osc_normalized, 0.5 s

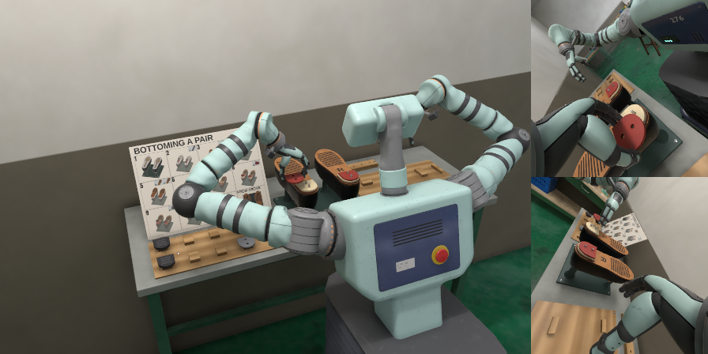R 437 -224 227, 0 0 -100, 57 82 0, 81, tips 12 -10 103, 18 88 104, 3 89 105. L 414 142 197, 0 1 -100, 0 100 1, 50, tips 13 -8 105, 17 -71 105, 3 -71 105. Base. Camera -710 601 913, 82 -27 -51, -33 -94 -4

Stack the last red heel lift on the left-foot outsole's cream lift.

[0.000, -0.003, -0.001, 0.000, 0.000, 0.000, -1.00, 0.000, 0.000, 0.000, 0.000, 0.000, 0.000, 0.000, 0.000, 0.000, -0.047, -0.210, -0.050, 0.000, 0.000, 0.000, 0.13, 0.000, 0.000, 0.000, 0.000, 0.000, 0.000, 0.000, 0.000, 0.000, 0.000, 0.000, 0.000]
